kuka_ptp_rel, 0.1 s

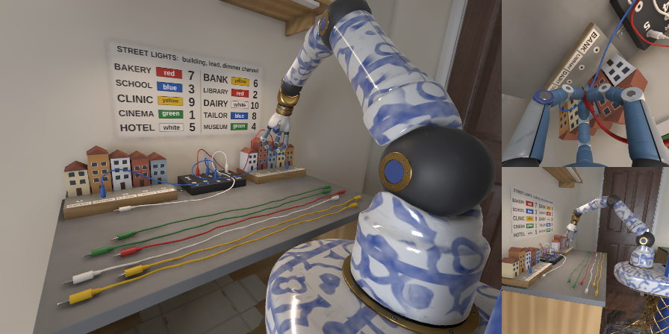R joints 22 40 -3 72 11 51 -41, 648 -235 126, 32 -2 -95, 93 19 31, 8, tips 0 -11 141, 11 4 133, -12 4 133. Torso joints 493. Base. Camera -44 341 279, 80 -55 -25, -56 -83 4

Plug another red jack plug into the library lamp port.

PTP_REL {A1 0.39, A2 0.81, A3 0.50, A4 1.25, A5 1.03, A6 -2.23, A7 0.31}
GRIP(0.0)
